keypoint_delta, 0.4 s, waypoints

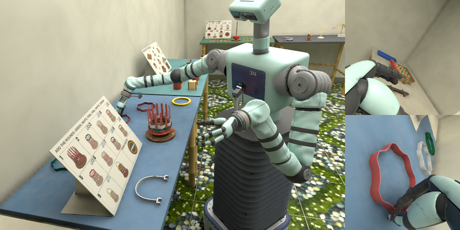R -357 624 1255, -35 93 12, -33 0 -94, 13, tips 18 34 104, 18 45 104, 3 73 105. L 62 346 566, -98 15 9, 10 3 99, 81, tips 13 10 103, 18 -89 104, 3 -89 105. Base. Camera 641, -2 46 89, 100 5 0

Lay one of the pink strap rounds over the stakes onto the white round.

R550368464488500474504500496t500504499i500496498m500500500 L500500500500500500500500500 B500500500
